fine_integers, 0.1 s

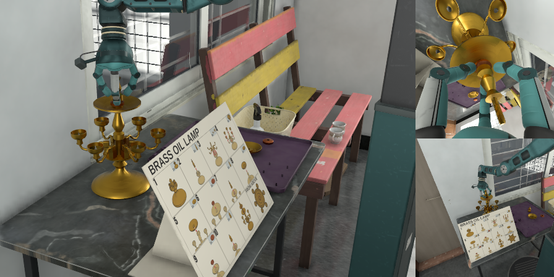R 551 272 270, 17 -21 -96, 61 -74 27, 37, tips 0 -27 152, 23 13 153, -23 14 152. Base. Camera -355 1245 718, 49 -77 -40, -84 -55 3
55076,27187,26998,27074,9714,1325,3714,0,-2666,15227,2333,1347,15254,-2338,1350,15199,0,0,0

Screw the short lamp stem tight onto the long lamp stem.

55091,27124,27051,23954,16443,2165,3748,0,-2642,15195,2297,1369,15221,-2275,1319,15200,-10,0,-3
